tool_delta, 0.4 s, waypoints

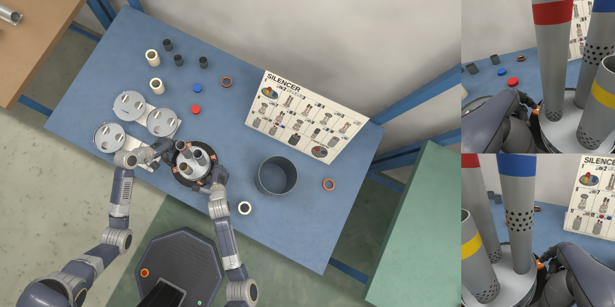R -86 1189 145, -46 86 24, 46 0 89, 57, tips 14 -2 125, 14 96 126, 6 44 72, -10 39 63, -22 39 56. L -215 1188 212, 43 88 -22, -46 0 -89, 57, tips 14 2 124, 14 -96 125, 6 -43 72, -10 -41 62, -21 -40 56. Base. Camera 1260, 1 98 18, 100 -1 0

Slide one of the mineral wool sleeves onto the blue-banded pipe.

R497501474500500500490t501509501i502491501m500500499r500501502l501500502 L496500475500500500501t501501500i501500500m500500502r500500503l500500502 B500500500
